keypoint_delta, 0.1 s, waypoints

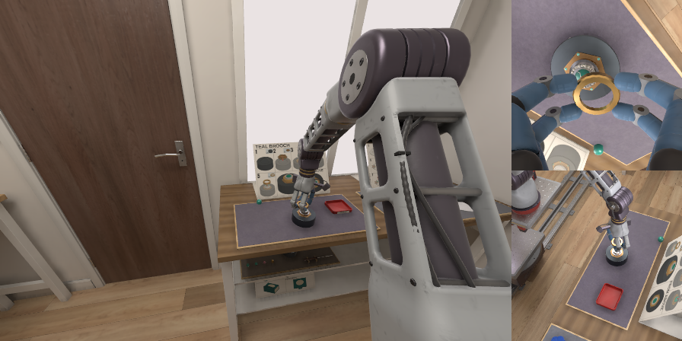R 195 442 584, 0 100 0, -59 0 -81, 35, tips 18 -26 130, 18 25 131, -18 25 130, -18 -25 130. Camera 1332, 0 43 90, 100 0 0

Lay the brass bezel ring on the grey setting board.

R477499487504501470492500528t500505498i500489495m500490496r500511495
